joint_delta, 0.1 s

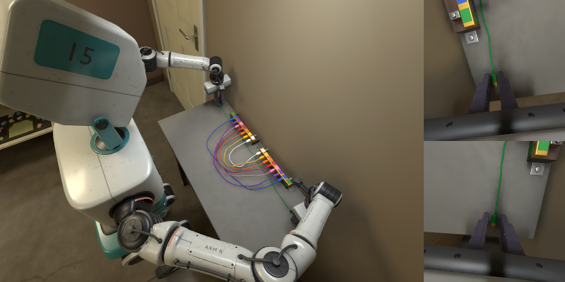R joints 104 50 -122 72 -75 73 -67, 539 -403 838, 0 0 -100, 100 -9 0, 24. L joints 91 38 -100 68 -89 76 -66, 603 279 839, 11 -2 -99, -99 11 -11, 17. Torso joints 315. Base. Camera 140 -423 1693, 29 49 -82, 86 -51 0

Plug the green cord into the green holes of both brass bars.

R495499500499499495500476 L498503498509492492508483
